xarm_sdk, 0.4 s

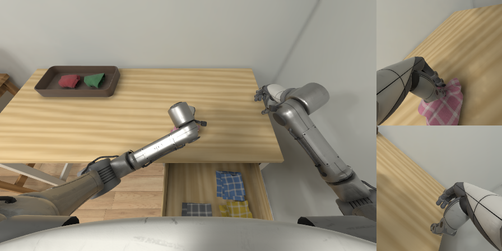R 591 -319 991, 16 2 -99, 98 14 17, 51, tips 13 17 134, 25 84 135, 7 84 135, -11 84 132. L 574 -7 867, -2 0 -100, -99 16 3, 1, tips 16 -37 135, 25 -53 135, 6 -56 136, -11 -52 131. Base. Head 0 56. Camera 126 -2 1521, 56 0 -83, 0 -100 0
right.set_servo_cartesian([590.6, -318.7, 990.9, 170.4, -0.1, 98.0])
right.set_gripper_position(415)
right.move_thumb(13.1, 17.4, 134.1)
right.move_index(24.7, 84.4, 135.3)
right.move_middle(6.9, 84.0, 135.2)
right.move_ring(-11.3, 84.2, 131.6)
left.set_servo_cartesian([573.8, -7.1, 866.6, 178.6, 0.0, -99.4])
left.set_gripper_position(6)
left.move_thumb(16.3, -37.5, 134.9)
left.move_index(25.4, -53.0, 135.4)
left.move_middle(6.0, -55.9, 136.3)
left.move_ring(-11.2, -52.3, 131.3)
base.move(0.0, 0.0, 0.0)
head.move(0.1, 55.9)

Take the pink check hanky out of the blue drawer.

right.set_servo_cartesian([590.2, -318.9, 990.9, 170.4, 0.0, 98.0])
right.set_gripper_position(414)
right.move_index(24.8, 83.9, 135.4)
right.move_ring(-11.3, 83.8, 131.6)
left.set_servo_cartesian([600.9, -8.0, 850.2, 178.0, 0.0, -99.4])
left.set_gripper_position(0)
left.move_thumb(18.0, -54.0, 129.1)
left.move_index(22.5, -43.3, 131.5)
left.move_middle(5.7, -49.4, 133.2)
left.move_ring(-11.1, -51.5, 131.0)
base.move(0.0, -0.1, 0.0)
